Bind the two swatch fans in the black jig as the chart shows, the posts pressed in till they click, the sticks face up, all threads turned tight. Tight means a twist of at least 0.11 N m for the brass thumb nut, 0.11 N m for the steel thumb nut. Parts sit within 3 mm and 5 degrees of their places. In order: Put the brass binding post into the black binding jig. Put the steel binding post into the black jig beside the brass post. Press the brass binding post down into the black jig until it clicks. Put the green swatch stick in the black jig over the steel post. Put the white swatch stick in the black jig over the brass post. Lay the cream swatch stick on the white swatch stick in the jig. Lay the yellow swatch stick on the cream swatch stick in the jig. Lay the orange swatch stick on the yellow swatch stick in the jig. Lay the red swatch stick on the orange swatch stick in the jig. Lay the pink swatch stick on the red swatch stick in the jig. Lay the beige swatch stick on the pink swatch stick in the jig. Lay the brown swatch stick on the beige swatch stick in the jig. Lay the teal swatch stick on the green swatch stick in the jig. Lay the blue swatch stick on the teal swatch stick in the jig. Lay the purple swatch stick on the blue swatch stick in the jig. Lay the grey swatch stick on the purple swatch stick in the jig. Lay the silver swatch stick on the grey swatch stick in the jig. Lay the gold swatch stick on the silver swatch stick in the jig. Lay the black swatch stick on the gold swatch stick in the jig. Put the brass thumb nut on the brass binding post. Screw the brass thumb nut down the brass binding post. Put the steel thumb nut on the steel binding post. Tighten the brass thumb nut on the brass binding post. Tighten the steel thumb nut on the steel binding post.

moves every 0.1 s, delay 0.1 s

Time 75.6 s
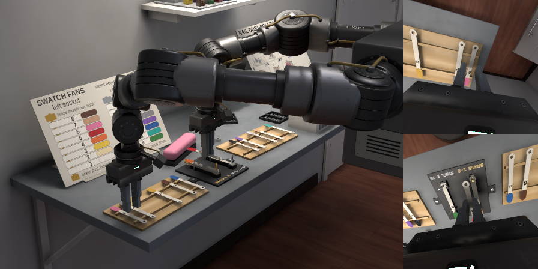C522 R504671634500600500437500422009e561585646 L457676565500600499438500422022e481579516

hold
hold
hold
R500500500
hold
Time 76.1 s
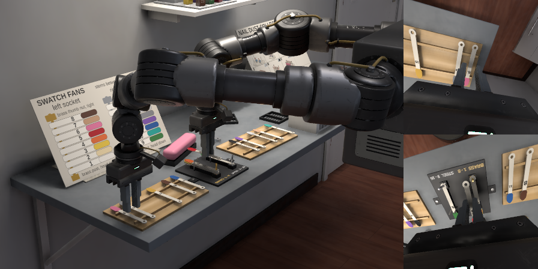C522 R504672634500600500437500422009e561585646 L457676565500600499438499422022e481579517

hold
R496501495 L500501500
R493501491501499500500 L500502500
R493503491 L500505500
R496503495 L500507500501500500500
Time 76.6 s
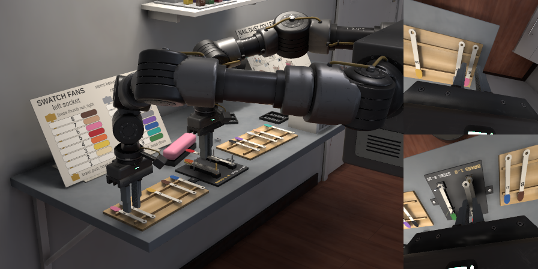C522 R502672632500600500438500422009e560586643 L457677565500600499438499422022e481579517

R499506499 L500509500
R500507500 L499508501
R500511500 L500507500
R500513500 L500507500
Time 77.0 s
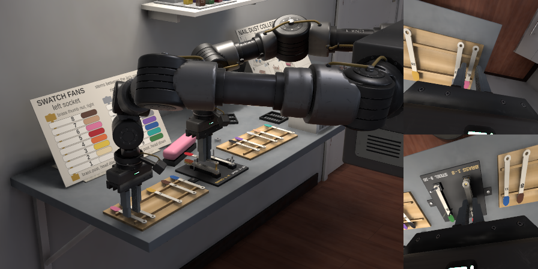C522 R501674631500600500438501422009e560587640 L457680565500600500438500422022e481582517

R500513500 L500506500
R500507500
R500503500 L500501500
hold
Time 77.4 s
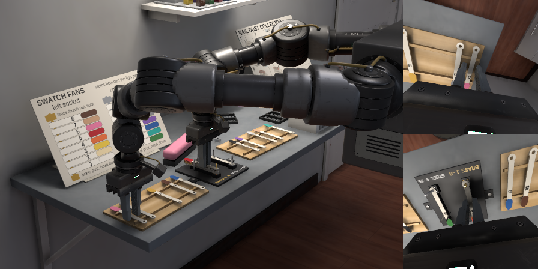C522 R501678631500600501438501422009e559591639 L457682565500600500438500422022e481583517

hold
R500500500500500500512 L500500500500500500479
hold
hold
hold
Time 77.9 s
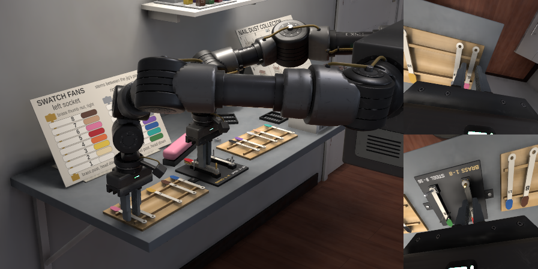C522 R501678631500600501438501422017e559591639 L457682565500600500438500422018e481583517

hold
hold
R501499500 L500498500
R501493500 L500492500
R502485502 L501484502
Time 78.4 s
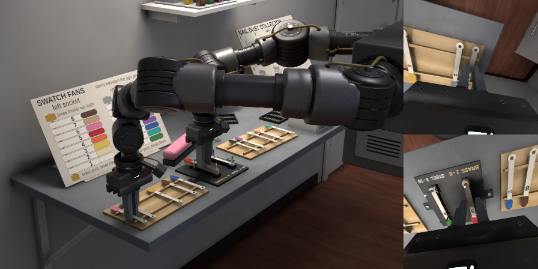C522 R501678631500600501438501422021e559591639 L456682565500600500438500422010e481583517

R509479511500501500500e506480524 L507473510
R519478522 L515468520e503478512
R529486534 L524476534
R535494541 L530488543
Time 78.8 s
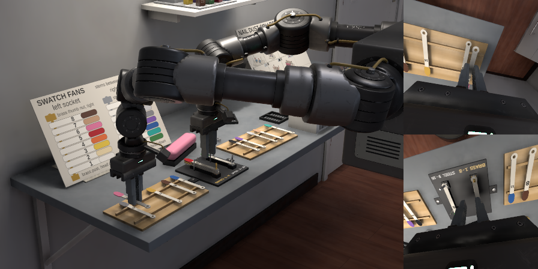C522 R507670638500600501437501422021e564583653 L461671572500600501438500422010e482576520

R537500544499501500500 L533498548
R536501544 L532500548
R536501543 L532500547
R537501543500501500500e534495543 L533500547e512502544
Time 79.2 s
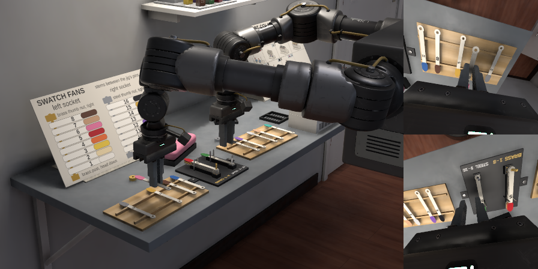C522 R521671656500600500436500423021e576582675 L473671590500600500438500422010e484577536

R538500543 L534500547500501500500e514502544
R538500543500501499500 L533500547e517502545
R538501543500501499500 L533500548e519504544
R536501543 L532500547e522503544
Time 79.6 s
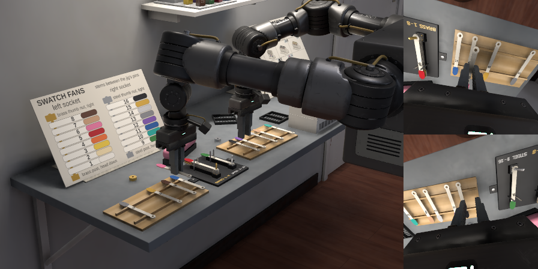C522 R534671670500600500435500424021e586580686 L484671607500600500437500422010e489578549

R537501544500501500500 L532501546e525504544
R536503543 L530502543
R535508541 L524502534
R532513537 L516501523501500500500
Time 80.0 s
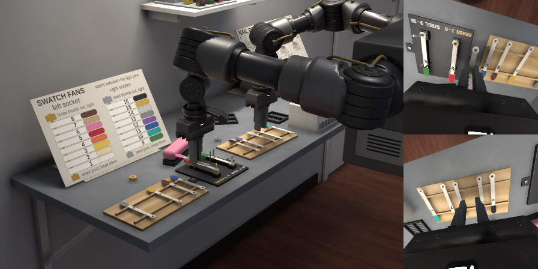C522 R549672690499600500435500424021e605580700 L497671626500600499437499422010e500580569

R524513528 L507500511
R516509519 L502500503
R507505508
R503502503500501500500
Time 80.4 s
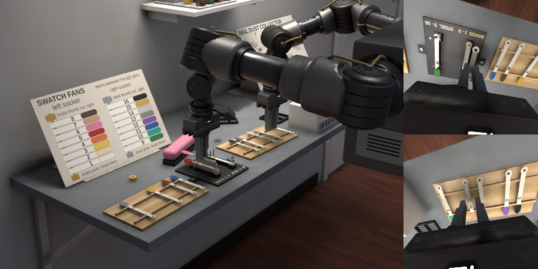C522 R556676698500600500435500424021e611583704 L499671629500600500437500422010e502580571

R500500500
hold
hold
hold
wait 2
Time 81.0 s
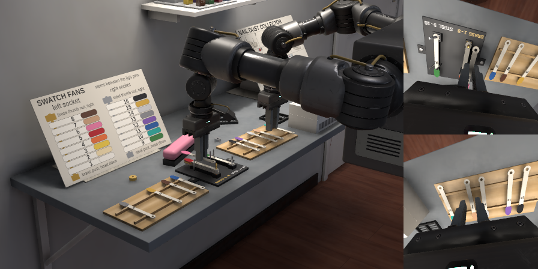C522 R557676698500600500434500425021e612583704 L499671629500600500437500422010e502580571

hold
R500501500 L504501505
R500503500 L507502509
R499506500500501500500 L507503509
R500507501 L504504505
R499508500500501500500 L502505502
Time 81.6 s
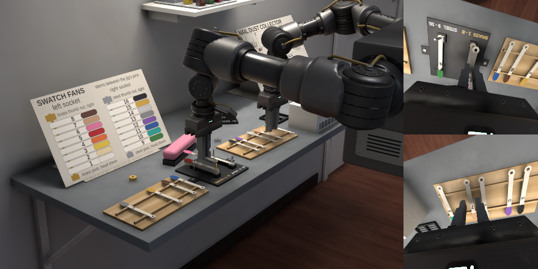C522 R556677698500600500434500425021e612584704 L501672631500600500437500422010e504581574

R500508500500501500500 L500507500
R500508500 L500509499
R500507501 L500512500
R500505500 L500510500
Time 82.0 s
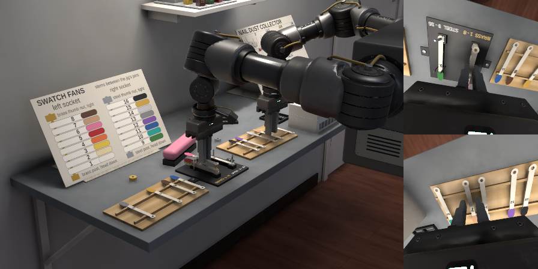C522 R556681699500600500433500426021e611586704 L501675632500600500437500422010e504584575

R500503500 L500507500
hold
R500501500
hold
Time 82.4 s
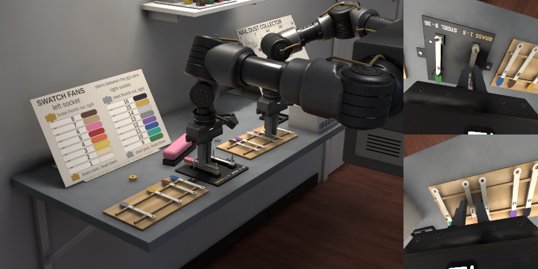C522 R556682699500600500433500426021e611587704 L501678632500600500437500422010e504585575

R500500500500500500479 L500500500499500500512
hold
L500500500500500500500
hold
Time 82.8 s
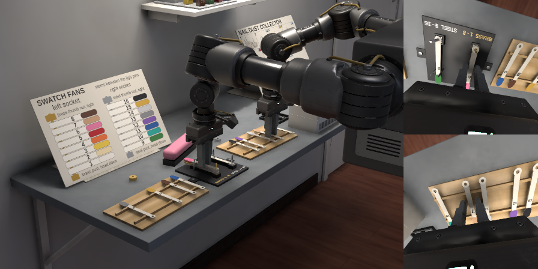C522 R556682699500600500433500426010e611587704 L501678632500600499437500422022e505585575

hold
hold
R500495499 L500496500
R500487499 L500490500
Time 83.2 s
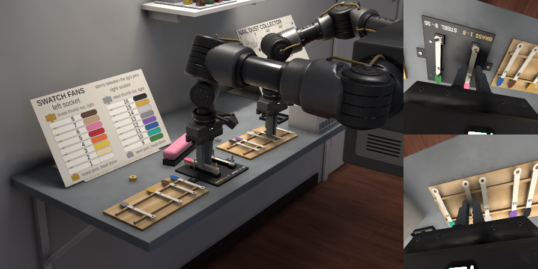C522 R556682699500600500433500426009e611587704 L501678632500600500437500422022e505585575

R495477493e496483497 L497483494
R486469483 L491480483
R476472470500499499500 L483484470e479484472
R466484460 L477492460500499500500e474488463
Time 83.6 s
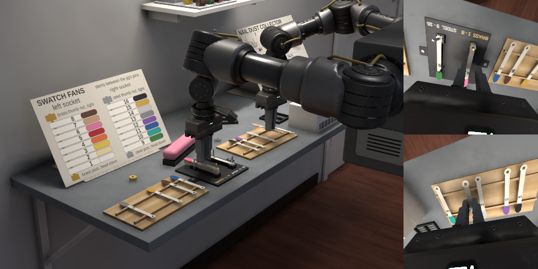C522 R553673695499600500433500426009e607580702 L499672628500600500437500422022e500580569

R462495455500498499500 L475500455e473492458
R460500453500498500500 L474504454
R461500453 L475507455
R461500453500499501500 L477512458
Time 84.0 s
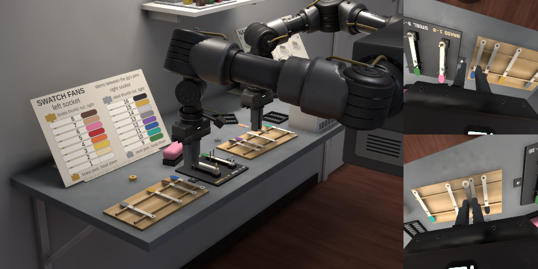C522 R540671680501600500434500425009e595580694 L491671613499600500438500422022e492578557

R461500452500498501500e459502461 L481513465
R460500453e461501459 L486512475
R461500454500498500500e462502455 L492507486
R461500454e464503452
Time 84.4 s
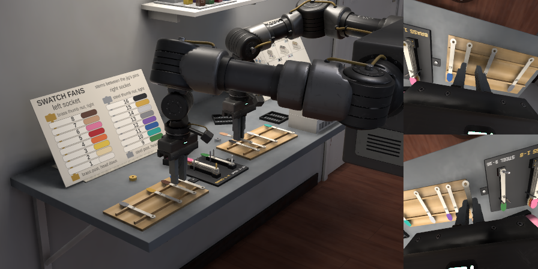C522 R523671659500600500436500423009e576582675 L483676598500600500438500422022e486581543

R462500453500498501500
R462502454
R467502460
R475502470
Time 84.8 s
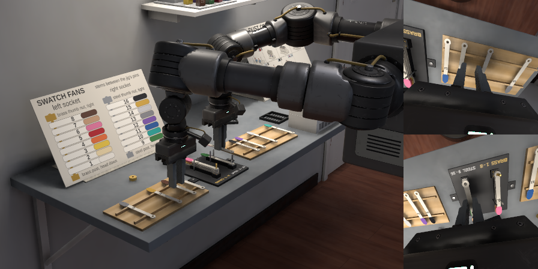C522 R509671641500600500437500422009e564584653 L483676598500600500438500422022e486581543

R485501483
hold
hold
hold
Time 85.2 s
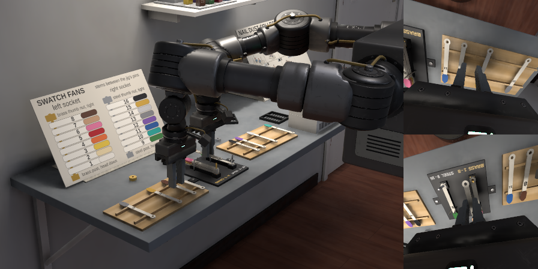C522 R504672634500600500437500422009e561585646 L483676597500600500438500422022e486581543

hold
hold
hold
R500500500
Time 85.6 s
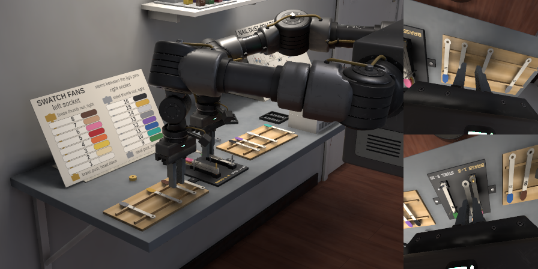C522 R504672634500600500437500422009e561585647 L483677598500600500438500422022e486581543

hold
hold
R496500495
R492501491
R492502490500500499500
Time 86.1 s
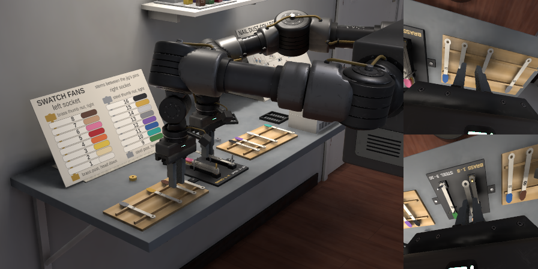C522 R503672633500600500437500422009e561585646 L483676598500600500438500422022e486581543

R496503495
R499505498
R500507500
R500510500
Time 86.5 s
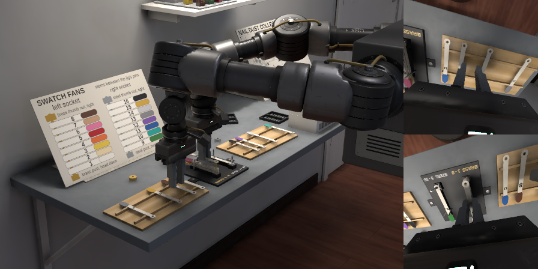C522 R501674631501600500437500422009e559588639 L483676598500600500438500422022e486581543

R500510500
R500508500
R500505500500500501512
hold
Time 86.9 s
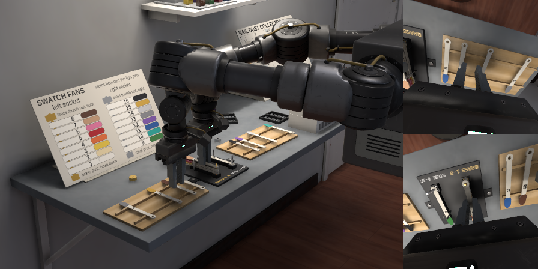C522 R501677631501600500437500422009e559590639 L483676598500600500438500422022e486581543

R500501500500500500500
R500500500
R500499500
R501492500
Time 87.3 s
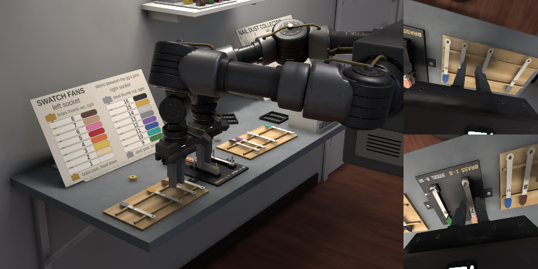C522 R501677631500600500437500422021e559590639 L483676598500600500438500422022e486581543

R503485503 L501500501
R512481514 L504501505
R523483527500501500500e516480550 L507503510
R533490538e524484561 L509507513
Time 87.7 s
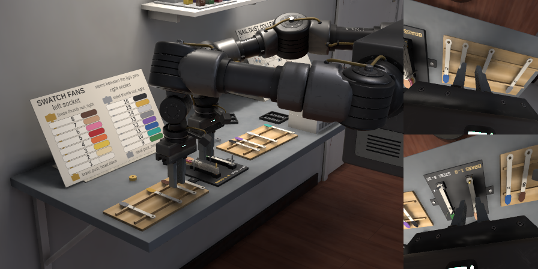C522 R505671636500600501437501422021e562585649 L484677599500600500438500422022e487582544

R537496543e528490560 L509511513
R539500544e531496556 L506513508
R538500545500501500500e534495553 L501511503500500500479
R539501544 L500508499
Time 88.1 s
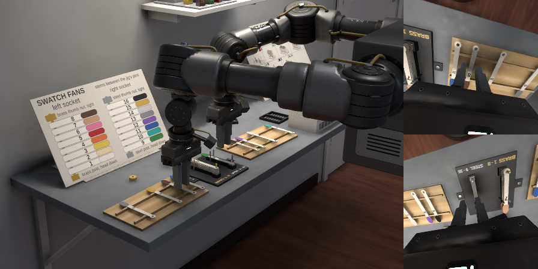C522 R519670653500600501436500423021e574582672 L486682603500600499438499422022e488585548

R539500544499501499500
R539501544499501499500
R539501545
R538501544500501500500
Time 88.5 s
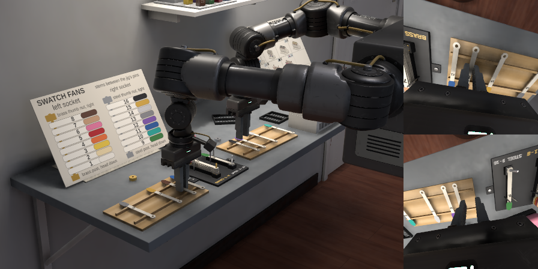C522 R532671668500600500435500424021e585581685 L486682602500600500438500422010e488585548

R538500544e541495531 L500499500
R538500544e540493527 L500493500
R538500544500501499500 L501485502
R539500544 L505474509
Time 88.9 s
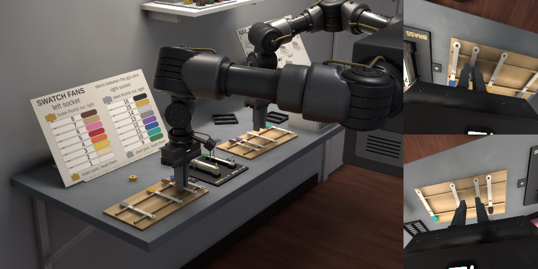C522 R547671686500600500435500424021e600580697 L486681603500600500438500422010e488585548

R538503543500501500500 L510469518
R537508543 L517475532e514483527
R534513540 L522488542e520493538
R526514530 L524499547500501500500e525501544
